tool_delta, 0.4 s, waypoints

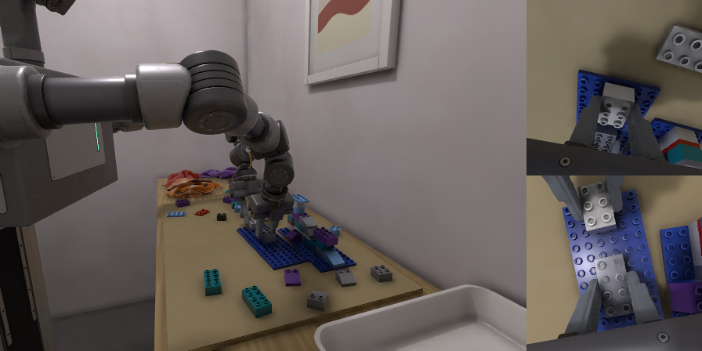R 5 317 753, -16 93 34, 91 0 42, 30. L -33 313 837, 15 93 -34, 91 0 42, 30. Base. Camera 361, 0 20 98, 100 1 0

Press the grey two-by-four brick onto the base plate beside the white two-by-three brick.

R500500500500500500470 L500500505500500500470 B500500500
